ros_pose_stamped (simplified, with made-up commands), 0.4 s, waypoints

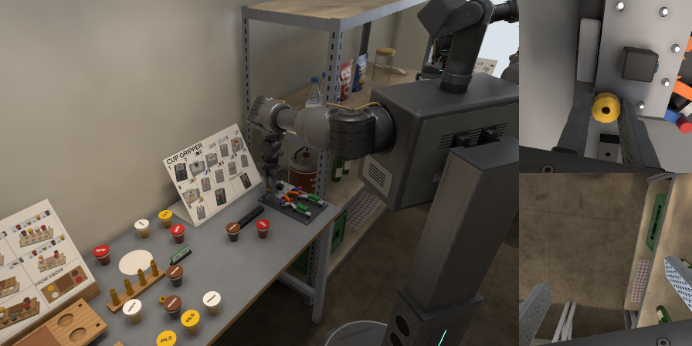R 398 -301 477, 0 0 -100, 63 78 0, 110. L 596 267 68, 0 0 -100, -90 -43 0, 26. Base. Camera -587 714 983, 79 -27 -55, -33 -95 -1
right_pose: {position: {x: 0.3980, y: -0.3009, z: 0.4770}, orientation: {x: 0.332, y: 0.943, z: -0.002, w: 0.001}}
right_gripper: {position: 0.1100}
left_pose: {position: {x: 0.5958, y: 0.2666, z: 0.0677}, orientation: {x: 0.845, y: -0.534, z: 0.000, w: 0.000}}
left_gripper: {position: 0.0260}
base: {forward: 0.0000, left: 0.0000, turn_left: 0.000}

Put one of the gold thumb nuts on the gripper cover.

right_pose: {position: {x: 0.3989, y: -0.3010, z: 0.4766}, orientation: {x: 0.332, y: 0.943, z: -0.002, w: 0.000}}
left_pose: {position: {x: 0.5985, y: 0.2654, z: 0.0666}, orientation: {x: 0.812, y: -0.584, z: -0.001, w: 0.001}}
left_gripper: {position: 0.0412}
base: {forward: 0.0001, left: 0.0000, turn_left: -0.001}
